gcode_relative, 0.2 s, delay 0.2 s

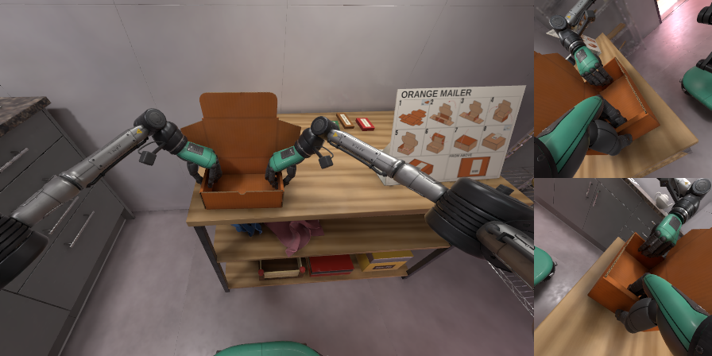R 571 -81 810, -1 3 -100, 1 100 3, 3, tips 15 38 123, 19 56 124, 4 57 124, -12 58 120, -28 56 109. L 570 140 834, -1 2 -100, 0 100 2, 5, tips 15 -33 125, 21 -52 126, 4 -54 125, -13 -54 122, -28 -53 110. Base. Head -4 38. Camera 144 -6 1285, 69 -5 -72, -7 -100 1

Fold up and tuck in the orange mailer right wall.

T1 G91 G1 X16.1 Y10.1 Z0.0 A0.1 B-0.1 C0.5 S0.0
T2 G91 G1 X13.3 Y10.1 Z0.1 A0.1 B0.0 C0.4 S0.0
